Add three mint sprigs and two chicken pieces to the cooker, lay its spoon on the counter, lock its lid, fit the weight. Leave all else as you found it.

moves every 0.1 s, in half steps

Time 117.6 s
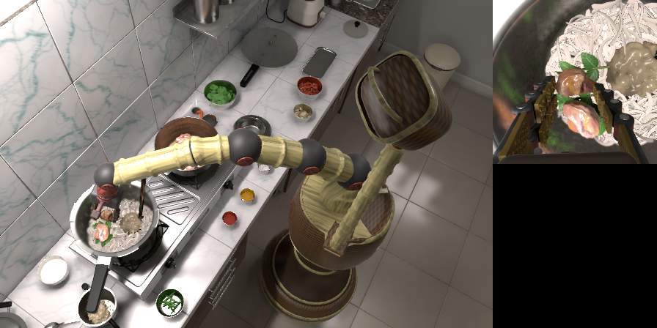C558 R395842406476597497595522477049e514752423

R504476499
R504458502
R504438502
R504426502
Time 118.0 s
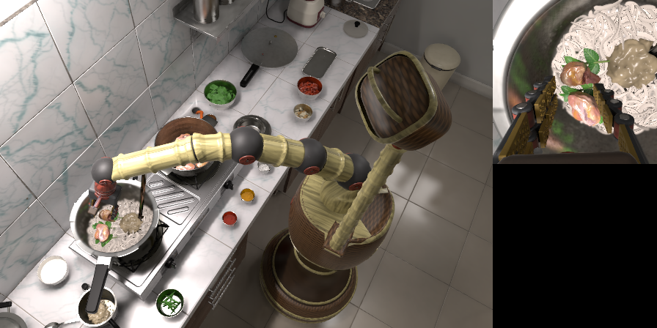C558 R395833406476597497595523477049e516749423

R503410500
R506404501
R506410501
R506430501
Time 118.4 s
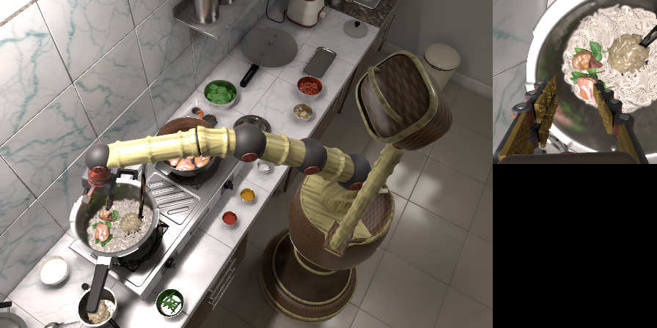C558 R395815406476597497595523477049e517746423

R504460502
hold
hold
R506496501
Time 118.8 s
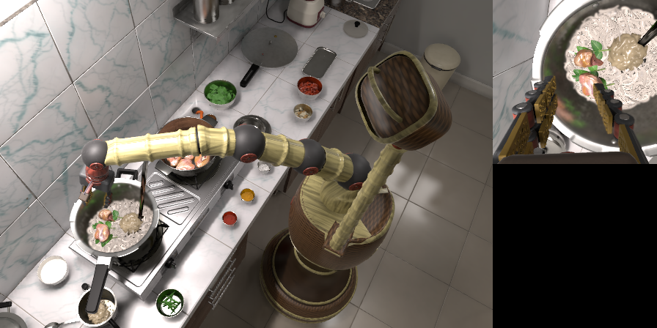C558 R395812406476597497595522477049e517747423

hold
hold
R507494503
hold
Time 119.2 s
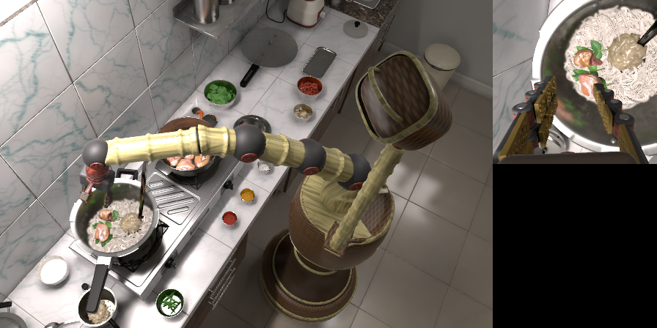C558 R395812406476597497595523477049e517747423

hold
hold
R516496506515486497488
R527494507531474495500
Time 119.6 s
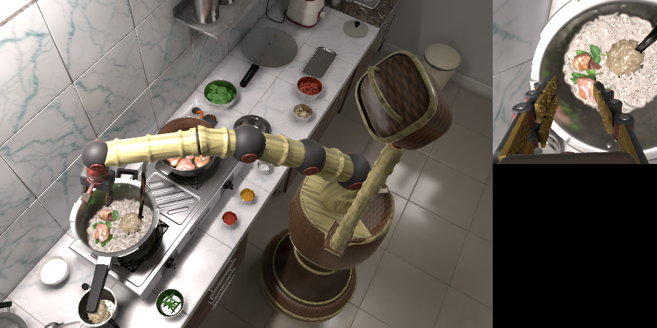C558 R397812407478598502596522485049e517747422

R535494504541464493500
R538494505547460491500
R536494509549458490500
R536494509551458488500
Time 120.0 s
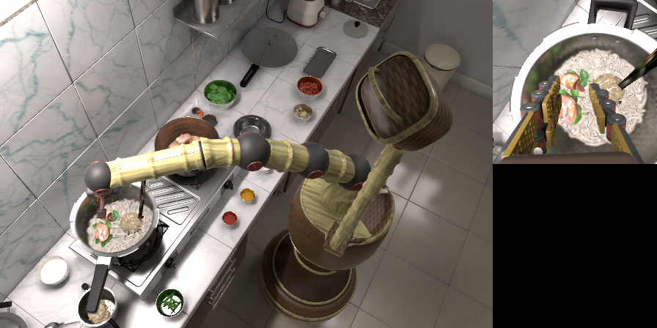C558 R403811408480594528597515520037e520745415

R539494509550458487500
R540492508548458485500
R541492510546458482500
R543492509547458479500
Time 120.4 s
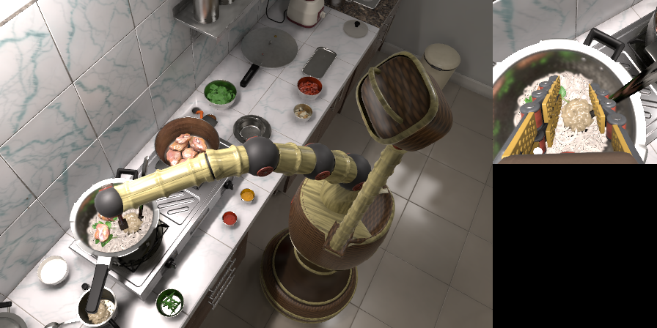C558 R410811410479585549588495547037e525741408

R540494508545458478500
R536494506545458478500
R536494506545458478500
R536492506545458478500
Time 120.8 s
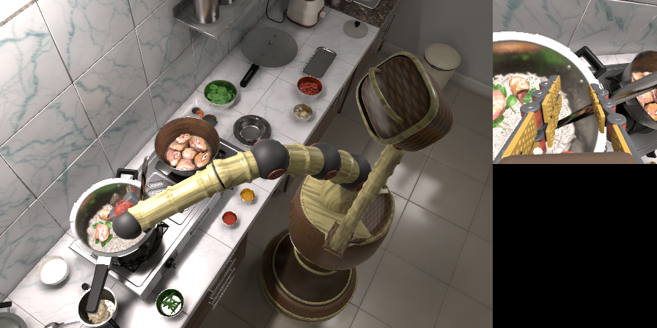C558 R418810411472567569564460566037e531736404

R536492506544460476500
R533492506543462474500
R531492505542462473500
R532494507544462471500
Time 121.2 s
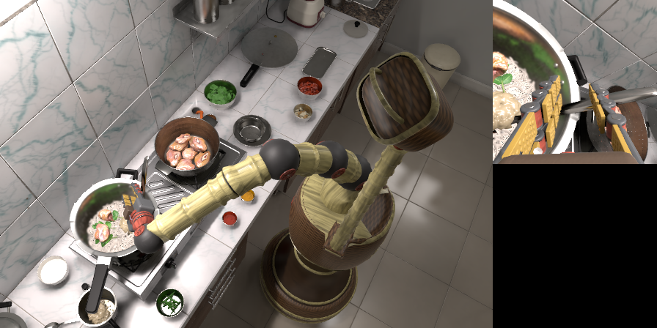C558 R423809412463553577538433564037e537732401

R533494506544462471500
R533494506542462473500
R532492504543462474500
R533492506545462473500
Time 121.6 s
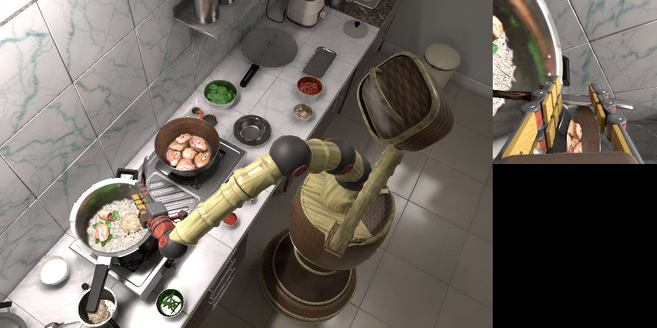C558 R430809413448535578501409542037e544727401

R533492506544464471500
R532494507544464471500
R534494510545464473500
R534494517545464473500
